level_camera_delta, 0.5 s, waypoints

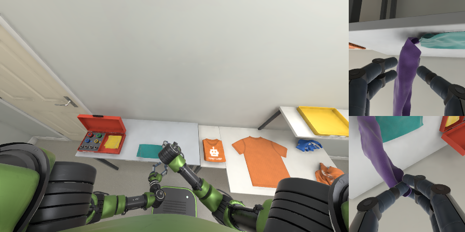R -50 743 309, -37 71 60, -86 -51 6, 0, tips 0 -5 145, 12 2 147, -12 2 147. L -92 943 223, 33 47 82, -93 -1 37, 30, tips 0 24 145, 12 -23 146, -12 -23 147. Base. Camera 1036, 0 81 59, 100 0 0

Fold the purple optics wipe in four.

R498500502503473479500t500520489i500483491m500482490 L500500500t500501500i500500500m500499500 B500500500
